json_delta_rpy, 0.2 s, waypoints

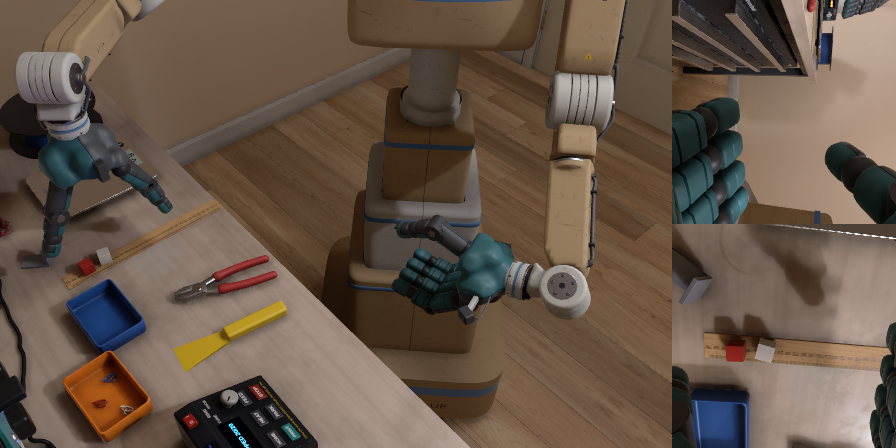R 408 -558 876, 0 0 -100, -77 64 0, 156, tips 0 -96 181, 43 93 184, 14 93 184, -14 93 184, -43 93 184. L 364 -30 784, -43 -88 -19, -8 -18 98, 69, tips 0 49 180, 43 -46 183, 14 -46 183, -14 -46 183, -43 -46 183. Camera 1143 -78 1613, -71 -8 -70, -10 100 -1

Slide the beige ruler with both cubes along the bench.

{"done": true}
